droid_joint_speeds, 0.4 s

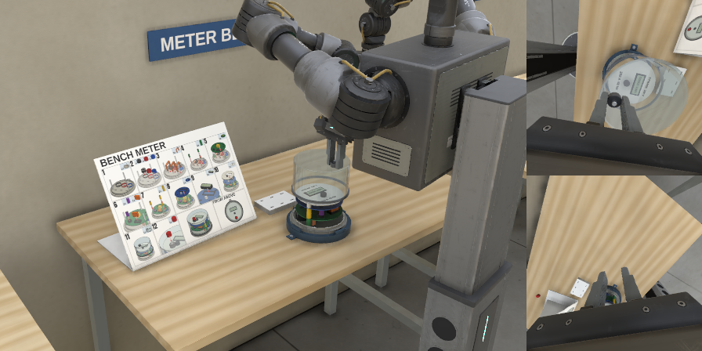R joints 128 50 -123 125 -74 18 36, 430 -341 317, 0 1 -100, -82 -58 0, 26. L joints 107 -8 -104 130 -67 2 127, 298 3 224, 0 0 -100, 98 -18 0, 23. Torso joints 855. Base. Camera -557 1222 893, 61 -66 -43, -73 -68 1

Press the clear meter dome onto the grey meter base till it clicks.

[0.00, 0.00, 0.00, 0.00, 0.00, 0.00, 0.01, 0.76, -0.30, -0.07, -0.26, -0.12, 0.00, -0.33, -0.11, 1.00, 0.000, 0.000, 0.000, 0.000]
